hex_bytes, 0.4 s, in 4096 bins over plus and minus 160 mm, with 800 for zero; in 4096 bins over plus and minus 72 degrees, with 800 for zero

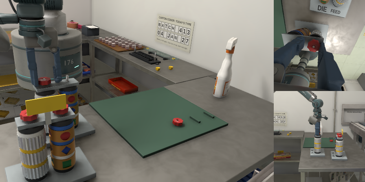R -265 284 669, 0 100 0, -90 0 -43, 45. Camera 477, 3 41 91, 100 -7 0

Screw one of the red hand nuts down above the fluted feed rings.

8A17EC8037FE7F53FB814
